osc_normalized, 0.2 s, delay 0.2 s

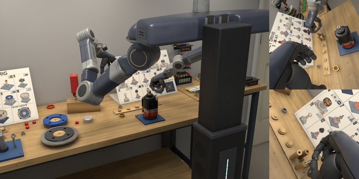R 584 -118 84, 7 5 -100, 83 55 8, 0, tips 17 37 106, 19 52 108, 7 44 67, -9 40 59, -21 40 54. L 496 204 275, 1 -1 -100, -32 95 -1, 62, tips 15 -8 124, 21 -85 126, 4 -85 125, -12 -86 122, -28 -88 109. Base. Camera -891 692 743, 85 -39 -36, -42 -91 -2

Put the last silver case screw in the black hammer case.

[0.001, 0.000, 0.033, 0.000, 0.000, 0.000, 1.00, 0.000, 0.000, 0.000, 0.000, 0.000, 0.000, 0.000, 0.000, 0.000, 0.000, 0.000, 0.000, -0.002, 0.005, -0.006, 0.000, 0.000, 0.000, 0.000, 0.000, 0.000, -0.30, 0.000, 0.000, 0.000, 0.000, 0.000, 0.000, 0.000, 0.000, 0.000, 0.000, 0.000, 0.000, 0.000, 0.000, 0.000, 0.000, 0.000, 0.000]
